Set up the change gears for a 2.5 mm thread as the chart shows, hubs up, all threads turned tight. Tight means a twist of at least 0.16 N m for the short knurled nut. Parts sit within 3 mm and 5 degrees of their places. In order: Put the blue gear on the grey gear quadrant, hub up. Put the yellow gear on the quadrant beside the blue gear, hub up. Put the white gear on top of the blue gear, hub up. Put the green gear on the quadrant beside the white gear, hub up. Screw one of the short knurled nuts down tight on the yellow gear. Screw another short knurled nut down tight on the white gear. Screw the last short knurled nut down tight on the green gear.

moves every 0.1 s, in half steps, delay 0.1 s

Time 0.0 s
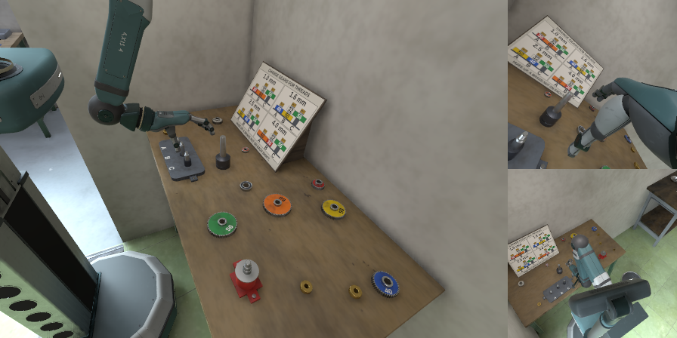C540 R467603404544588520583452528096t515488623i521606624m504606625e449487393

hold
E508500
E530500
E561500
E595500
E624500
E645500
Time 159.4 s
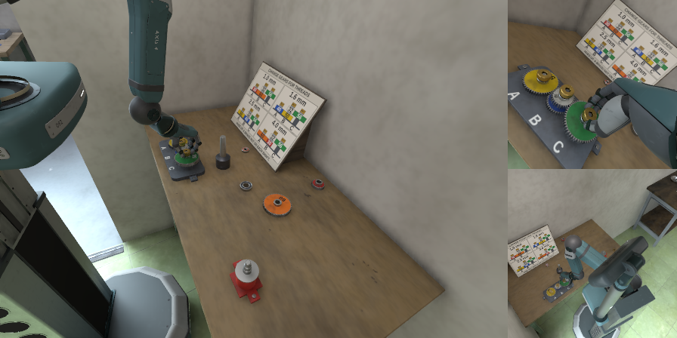C540 R455625419491599512578499563018t508531623i524563625m506564624e450487403

Rt518536482
hold
hold
R500500500500500500500t519537482i497480492m500483492
hold
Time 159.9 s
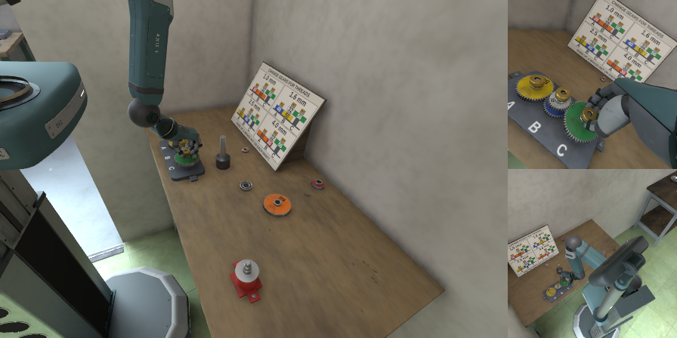C540 R456625418488598517583500556017t508531623i524563625m506563624e451488402

hold
hold
Rt519537481i495480491
Rt515527490i496485495m498487495
Rt505508498i499496499m499496499
R502498501t499499500i500501500m500501500
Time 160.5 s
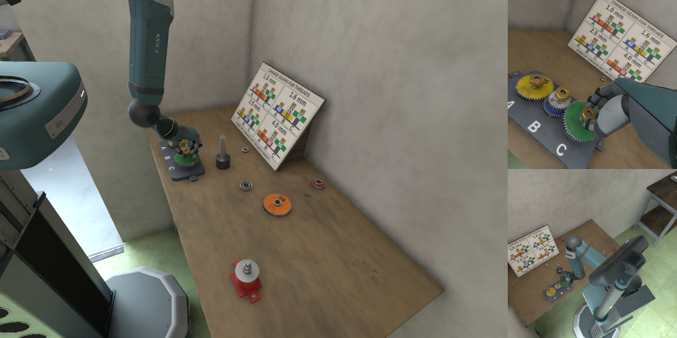C540 R456625418488598517582500557018t511530623i526563625m506564624e451488402

Rt499497500i500503500m501503500
Rt500495500i500506500m501505500
Rt503483500i500518499m501519500
Rt505479500i499519500m500520500
Rt504485501i498513500m500513501
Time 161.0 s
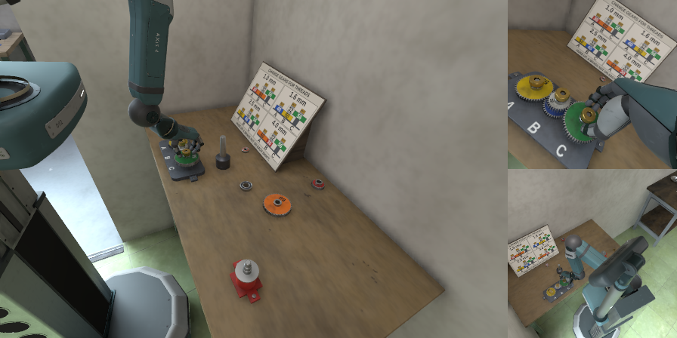C540 R456625418488598517583500556042t511519624i526575625m507576625e451488402

Rt503494500m499504500
hold
Rt501501500
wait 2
R500498500
R500494500
R500484500499496497500
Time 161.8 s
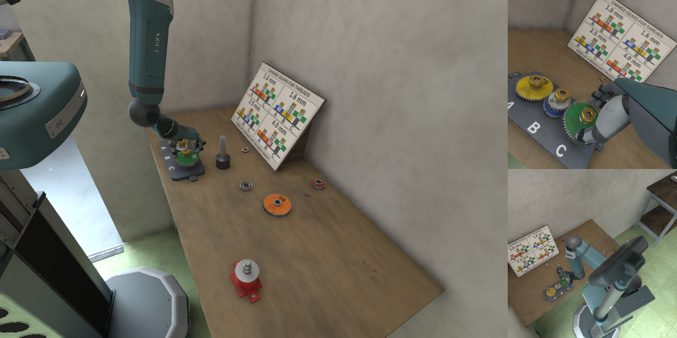C540 R456625418488598517583500556060t515509624i524584626m506584625e451488402

R501470503496492495500
R503450507493486493500
R505434511489480491500
R506420513488476490500
R507416514486476488500
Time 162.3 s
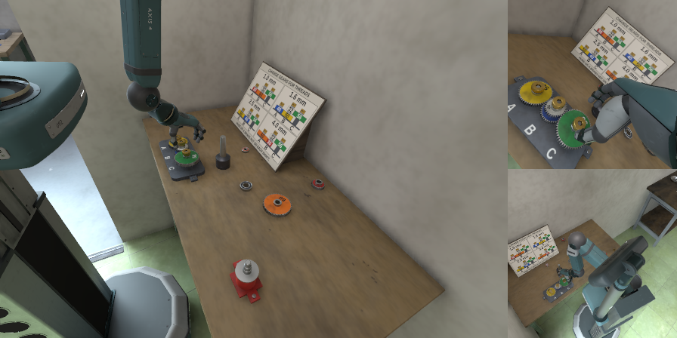C540 R457614420493599511576498565060t515509624i524584626m506584625e446477398

R507422514488476490500
R507434512489480491500
R503452509492486494500
R501470506495492497500
R501486503
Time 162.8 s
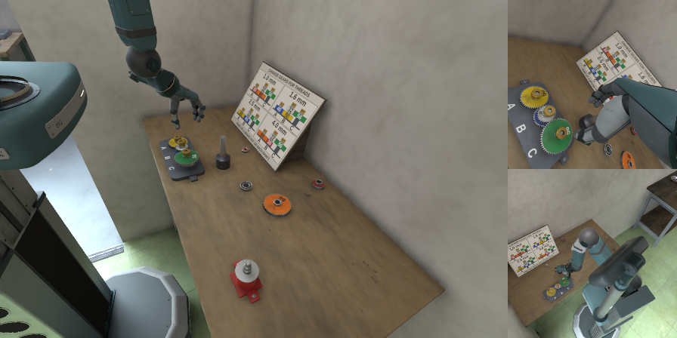C540 R459597422500600501563500577060t515509624i524584626m506584625e435458387

hold
hold
hold
R500500500
hold
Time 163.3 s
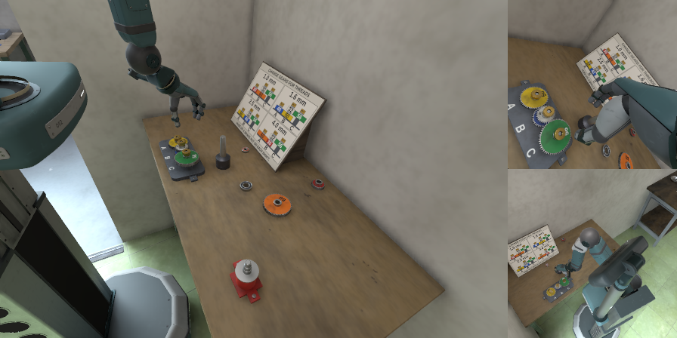C540 R459596422500600500563500578060t515509624i524584626m506584625e434456385

hold
hold
hold
hold
hold
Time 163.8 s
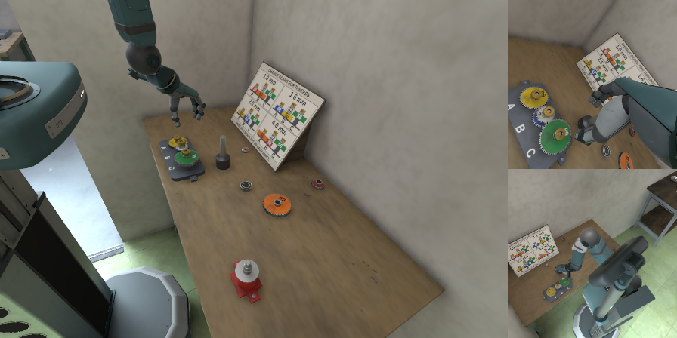C540 R459596422500600500563500578060t515509624i524584626m506584625e434456385

done
